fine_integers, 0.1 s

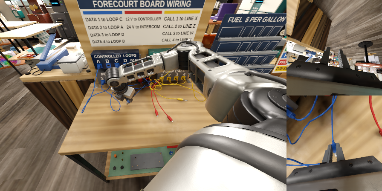R 476 -260 49, 14 -34 -93, -92 -38 0, 13. L 445 329 242, 65 0 -76, 0 100 0, 27. Base. Head -40 43. Camera 104 -53 470, 56 -47 -68, -64 -77 0
47621,-25970,4891,24072,-16078,4655,1272,44521,32905,24209,12,24403,6,2672,0,0,0,-6959,7505

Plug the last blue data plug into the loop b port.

45428,-22683,5691,23669,-16567,4577,0,44526,32907,24205,13,24403,2,2672,6,0,1,-6945,7505
